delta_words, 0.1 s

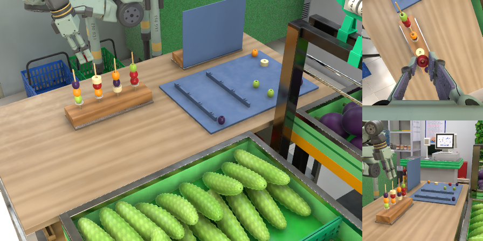R -311 694 1250, 30 95 4, 12 0 -99, 26. Base. Camera 934, -1 61 79, 100 1 0

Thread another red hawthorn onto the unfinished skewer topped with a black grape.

R left 49 down 4 near 20 tipaway 0 close 3 B500500500
